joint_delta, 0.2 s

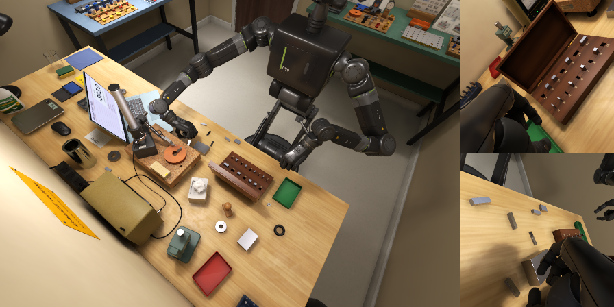R joints 61 36 -57 44 -74 94 46, 524 -286 808, 21 25 -95, -63 77 6, 9, tips 17 30 107, 18 65 108, 6 44 75, -10 40 66, -21 39 60. L joints 25 51 -31 132 40 -80 33, 392 196 891, 0 0 -100, -94 35 0, 11, tips 15 -28 125, 15 -65 125, 6 -44 74, -10 -40 66, -21 -39 60. Torso joints 297. Base. Camera 943 254 1712, -45 -30 -84, -60 80 4

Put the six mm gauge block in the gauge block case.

R497498502494500495483501t500500500i500500500m499500499r500500500l500500500 L500500500500500500500501t500500500i500499500m500500500r500500500l500500500 B500500500
